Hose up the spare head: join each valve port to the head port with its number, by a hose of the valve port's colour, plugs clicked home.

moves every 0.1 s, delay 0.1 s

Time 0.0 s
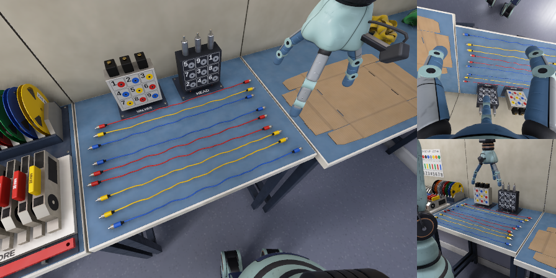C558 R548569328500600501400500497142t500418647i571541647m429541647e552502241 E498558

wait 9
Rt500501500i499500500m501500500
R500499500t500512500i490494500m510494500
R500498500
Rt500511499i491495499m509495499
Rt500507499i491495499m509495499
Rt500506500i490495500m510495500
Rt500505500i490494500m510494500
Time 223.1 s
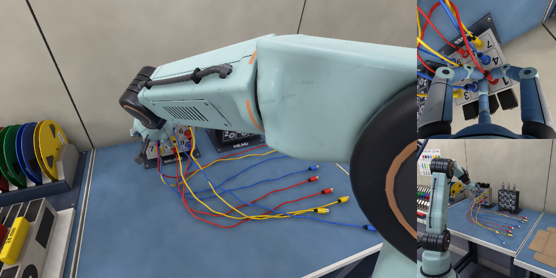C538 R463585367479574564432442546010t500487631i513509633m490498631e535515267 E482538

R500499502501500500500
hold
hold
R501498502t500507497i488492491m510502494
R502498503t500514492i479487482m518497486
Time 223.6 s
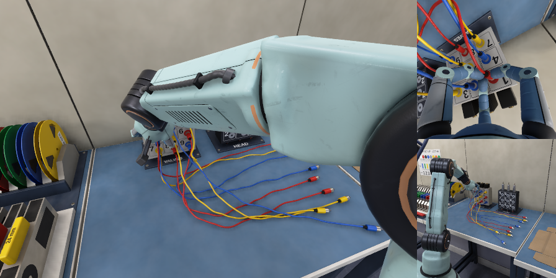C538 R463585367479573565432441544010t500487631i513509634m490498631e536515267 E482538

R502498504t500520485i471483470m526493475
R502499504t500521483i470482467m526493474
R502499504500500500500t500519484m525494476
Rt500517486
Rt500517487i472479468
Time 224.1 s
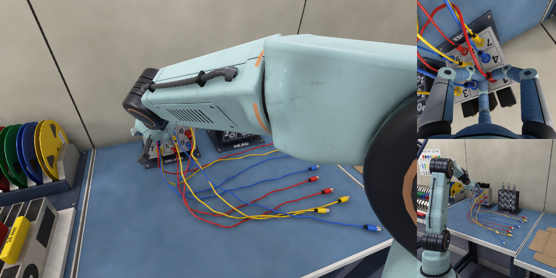C538 R464584367478573565431441543007t500490630i512511633m492497629e536515267 E482538

hold
hold
R503500504502501500500i472479467m524493475
R503500504503501501500
R502500507
R501500511
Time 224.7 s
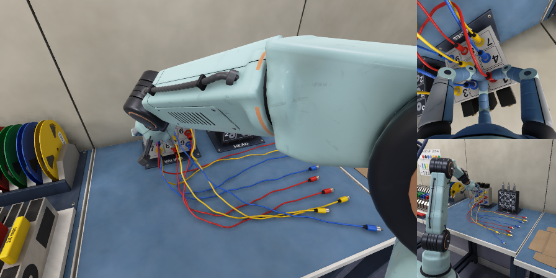C538 R464584367478572566432440542007t500490630i512511633m492497630e536515267 E482538

R500500514t500518485i472480468
R499500515
R500500514
R500499515
hold
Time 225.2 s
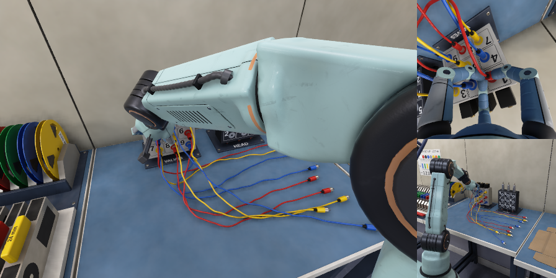C538 R463584370478571566431440542008t500489629i513510633m492496629e535516269 E482538

R500500514
hold
hold
R502500508
R504500503
R505500501
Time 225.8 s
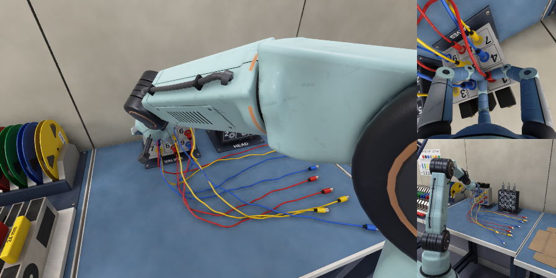C538 R463584369478571567432440541008t500489629i512510633m492496629e535515268 E482538

R505499501
hold
R504499502
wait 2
Rt500509494i483487487m514496489
Rt500499500i499500500m501500500
Rt500498500i501501500m498501500
Rt500496500i503502500m497502500
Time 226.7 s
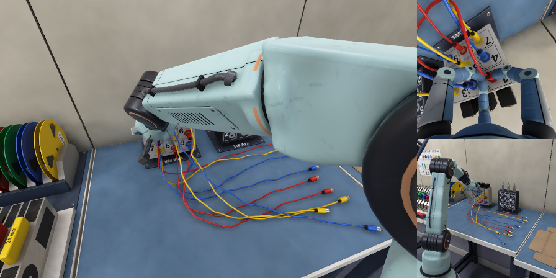C538 R463584368478571567432440542009t500489630i513512634m492498630e536515267 E482538

Rt500492501i507503499m490507501
Ri507501498m491509501
Rt500494502i506499498m493510502
Rt500497501i502497499m494507502
Rt500498501i498497500m494507504
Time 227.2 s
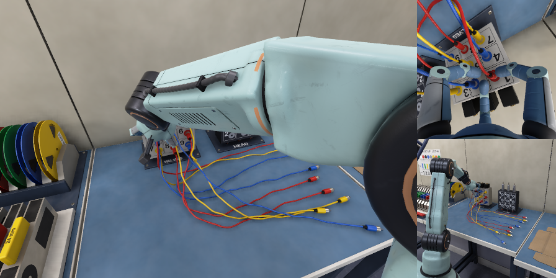C538 R464584369478571567432440542025t500480632i521513632m485504630e536515267 E482538

Rm494508504
Rm494509504
R500499501m494510504
R500498500m493511505
R500498499m494511505
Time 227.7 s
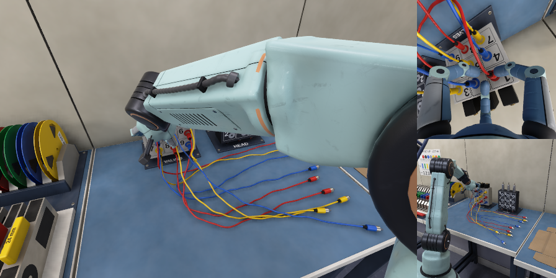C538 R464583368478571567433439542027t500479632i519511633m481510632e536515266 E482538

R502495493497500499500m495508503
R506489484494500498500m497506502
R518488480492501498500m501498499
R533495482491505499500m504494498
R545502487490508499500
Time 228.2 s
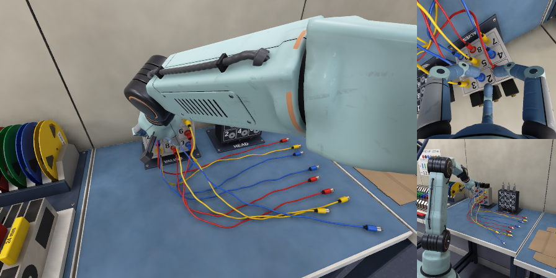C538 R470580361481577561432445548031t500479632i519511633m478516635e540513262 E482538

R551508491490509500500
R552510493491510500500
R554511494491511500500
R553511495491511500500
R553512495491511499500
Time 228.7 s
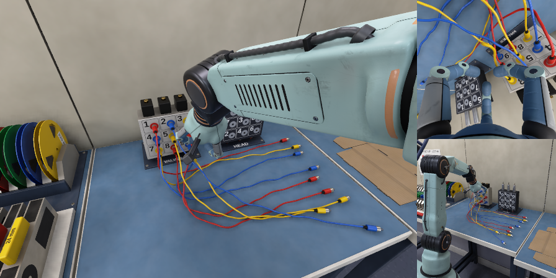C538 R499585356490586549444454569027t500479632i519511633m481511633e548510253 E482538

R553512495491510499500
R554511495491510500500
R553511495492511500500
R553511494492511499500
R553511493491510499500
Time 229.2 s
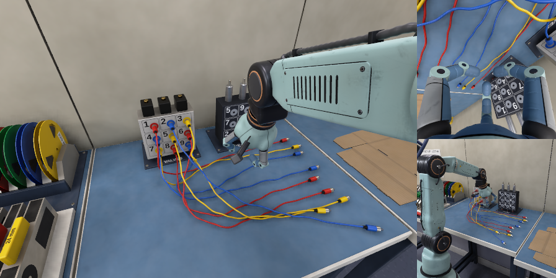C538 R532592352499594535461468586027t500479632i519511633m481511633e547510248 E482538

R554511492491511500500
R553512488491511500500
R551512484491510499500
R549511479492510499500
R547511474492510499500
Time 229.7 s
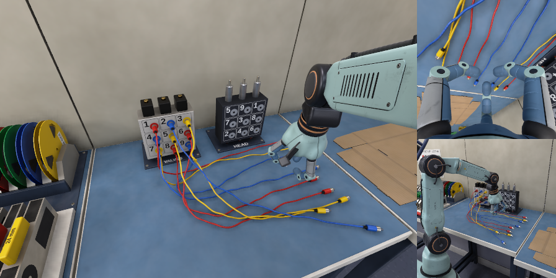C538 R558598345503598520477481595027t500479632i519511633m481511633e545510250 E482538

R544510468492509499500
R540509464493508499500
R536509461493508499500
R534509458493508499500
R531511460494507499500
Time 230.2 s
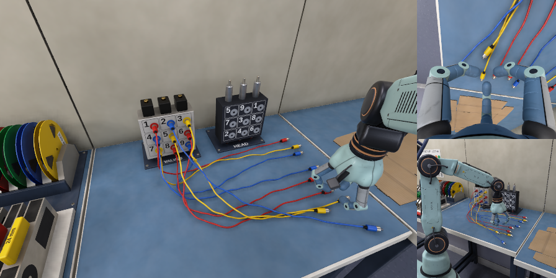C538 R581603326505600506493494600027t500479632i519511633m481511633e542510249 E482538

R527516465494506499500
R519519476495504500500
R509520489
R502516498
R499507500
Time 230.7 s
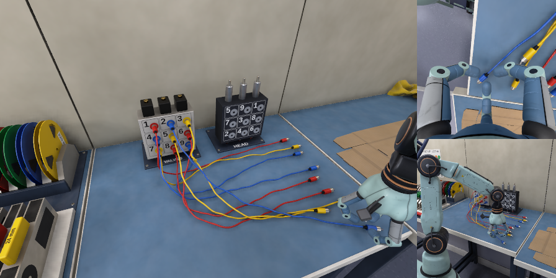C538 R591612312504600499501501600027t500479632i519511633m481511633e541510250 E482538

R500501500500500499500
R500500500
hold
hold
R507504503
R515508506
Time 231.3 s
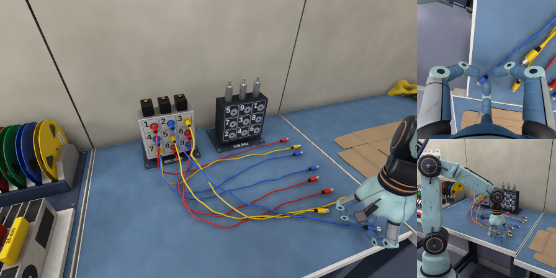C538 R591613312505600499501501600027t500479632i519511633m481511633e542510250 E482538

R518509508
R516509508
R512510506
R508510504
R504510502
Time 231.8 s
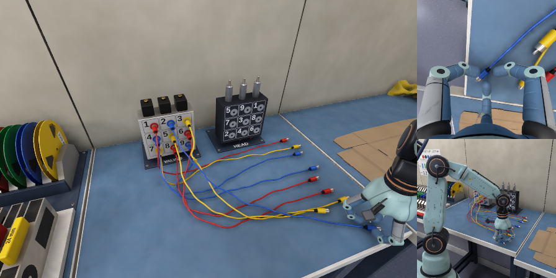C538 R599618316505600499501501600027t500479632i519511633m481511633e547511259 E482538

R501508500
R500504500
hold
hold
Rt500504500i496498501m505497500
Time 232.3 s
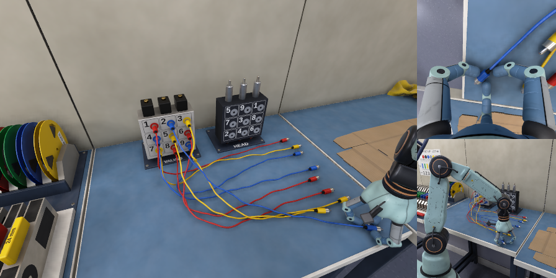C538 R600621316505600499501501600027t500479632i519510632m481511633e549512261 E482538

hold
Rt500504500
Rt500504500i496498500m505497499
Rt500499500i496498500m505497499
Rt500499500i499500500m501499499
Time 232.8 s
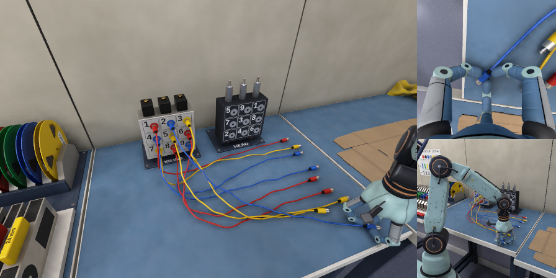C538 R600621316505600499501501600018t500483633i515509633m486509633e549512261 E482538

Rt500508494i489494492m511493491
Rt500518487i481488482m519488481
Rt500522482i475485474m525485473
Rt500520485i479486479m521486478
Rt500516490i483488486m514487486
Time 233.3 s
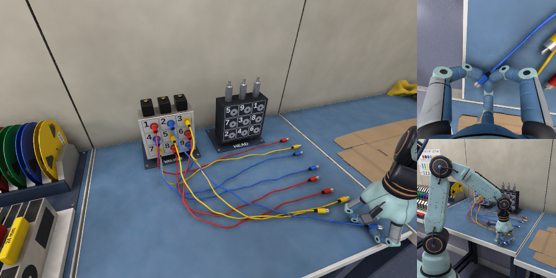C538 R600621316505600499501501600008t500485630i509507628m496508628e549512261 E482538

Rt500515492i485489488m512488489
Ri484489487m512487488
Rt500516490i484488486m513487486
hold
R499494500t500514492i487490490m510489490
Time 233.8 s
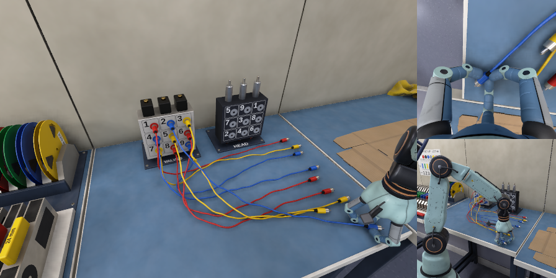C538 R600621316505600499501501600008t500485631i509508630m496508629e549512261 E482538

R499483500500499500500t500512494i489492493m507490493
R493477505501494499500t500510495i491493494m505491494
R482478514503485498500t500509495i492493495m504492495
R473483520504478497500t500509495i493494495m504492495
R469488523505475496500i494494496m503493496
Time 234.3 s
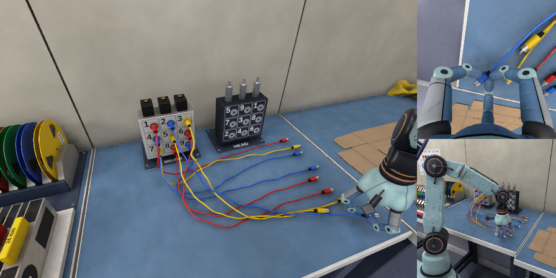C538 R594612321507600503485498599009t500484633i509508631m495508630e545511256 E482538

R468491524505474496500
R467492525505473496500i493494495m504492495
R467493525505473496500
R467494525505473496500
R467494525505473496500
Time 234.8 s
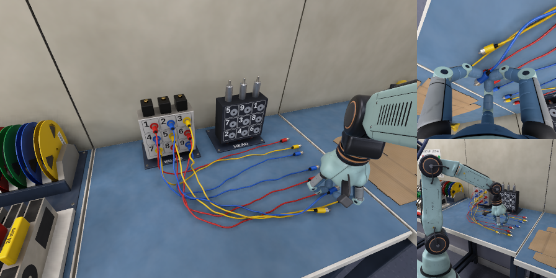C538 R576607335511598517438494578009t500484633i509508631m495508631e543510249 E482538

R467495524505473497500
R467496525505473497500
R468497525506473496500
R468498525506473496500
R468499524505474497500
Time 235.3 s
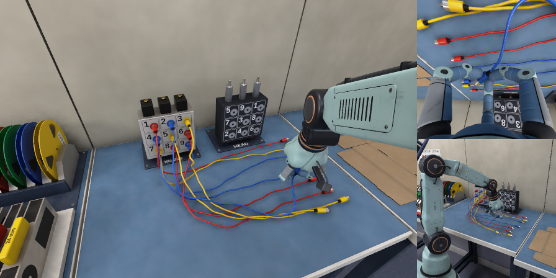C538 R558605349507595531407495536009t500484633i509508631m495508630e545510250 E482538

R468500525505474497500
R467500525505473496500
R467501525505473496500
R468501525505473497500
R469502526505474497500
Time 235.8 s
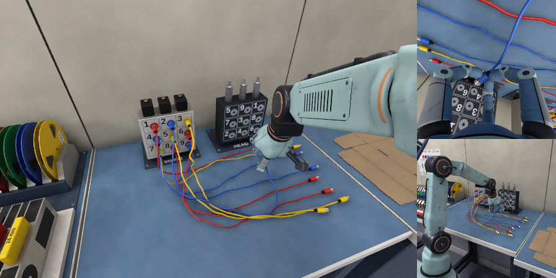C538 R539605363497592540401502486009t500484633i509508631m495508631e545511258 E482538

R469503528505474497500
R472507527504479497500
R480511526503487498500
R487513522502493500500
R493511516t500508496i495495497m503494497
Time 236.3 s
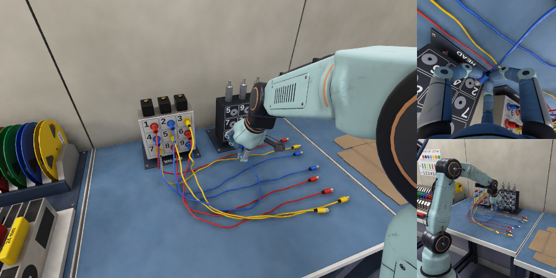C538 R525608378487590543413510451009t500484633i509508631m495508631e544515271 E482538

R497507510i496495497m502494497
R499504505t500507496
R499502502t500508496m502494497
hold
R500500500
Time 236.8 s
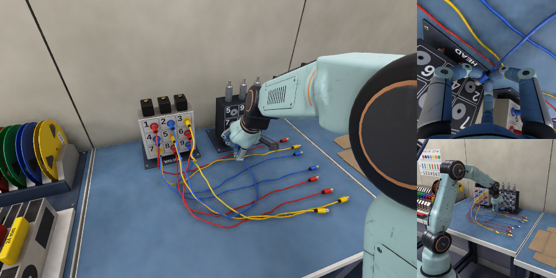C538 R523611382486589543414510451009t500484634i509508631m495508631e543518277 E482538

hold
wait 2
R499498506500497498500
R499497510500494496500
R498499509499495497500
R497500507
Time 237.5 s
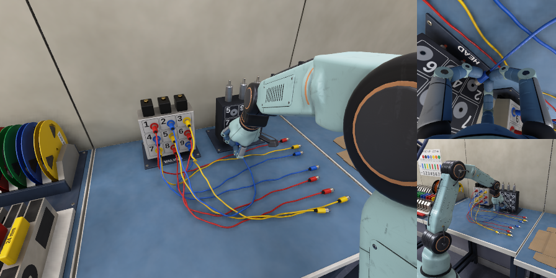C538 R523611384486590542416512447009t500484634i509508631m495508631e542519279 E482538

R498500506
R499500505501500500500
R499498504502501501500
R498496502504502502500t500509495i493494495m503493496
R498495502505502503500t500510494m504492495
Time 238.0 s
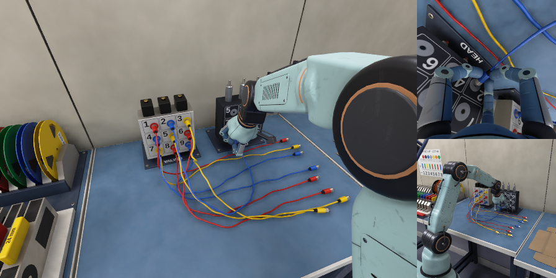C538 R522611387486590542417513446010t500484634i510508632m495508631e542520281 E482538

R498495501506502504500i492493494
R498495501507503505500
R498495501507504505500
R498495502507503505500
R498494502508503505500
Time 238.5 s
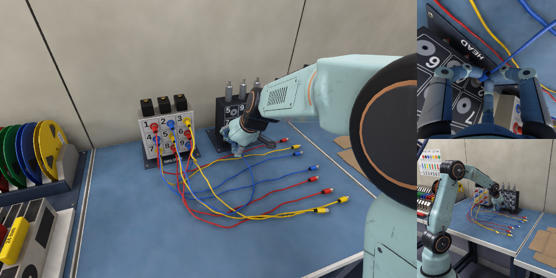C538 R522609386482583552413512452009t500484634i510508631m496508631e543518277 E482538

R498494502509504505500
R498495502508504505500
R499496502505502503500
hold
R499498503501500500500
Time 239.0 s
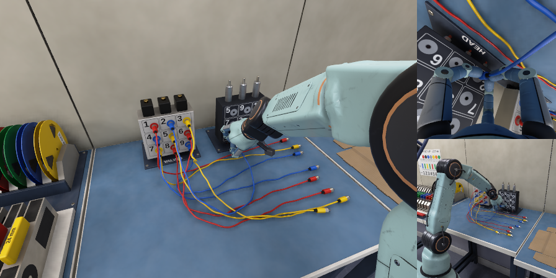C538 R521607386479575563410510458009t500483635i509507630m496508631e543516273 E482538

hold
hold
Rt500516489i487490491m510488489
Rt500523482i479486481m518484478
R498499503t500526478i476484476m521482473
hold
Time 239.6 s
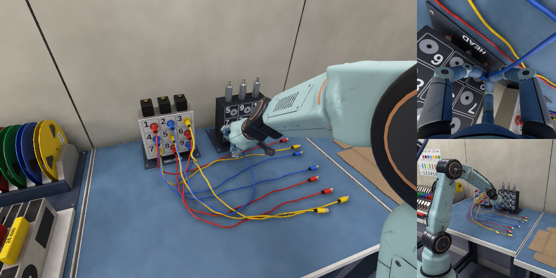C538 R521607386479575563410510458009t500483635i509507630m497508631e543516272 E482538

R497499502
Rm519482475
hold
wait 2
R496499502
R495500505
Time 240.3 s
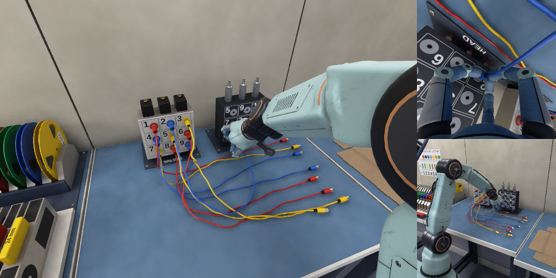C538 R521607386479575563409510459008t500483635i510506630m498508630e543516272 E482538

R494500509
R493499511
R493498513
R493499513
R493499513
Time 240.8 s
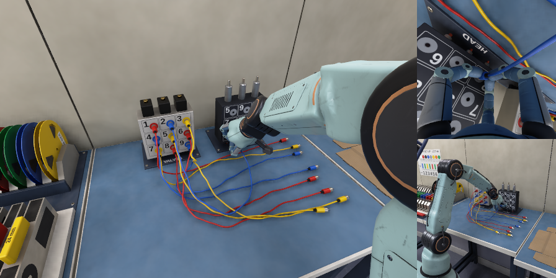C538 R520608389479575563409510459008t500483635i510506629m498508630e543517275 E482538

hold
hold
hold
R495499507
R497499502
R497499500
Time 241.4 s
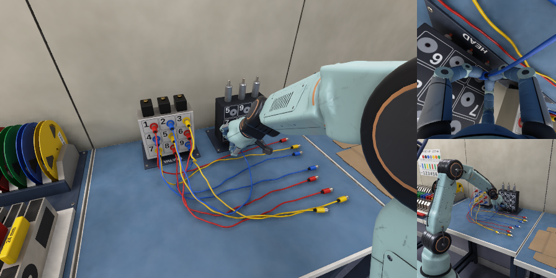C538 R520607388480575563409510459008t500483635i510506630m498507630e543517275 E482538

R497499499
hold
R497499500t500526477m519483473
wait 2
Rt500515490i486492489m511490488
Rt500499500i499500500m501500500
Rt500498500i501501500m498501500
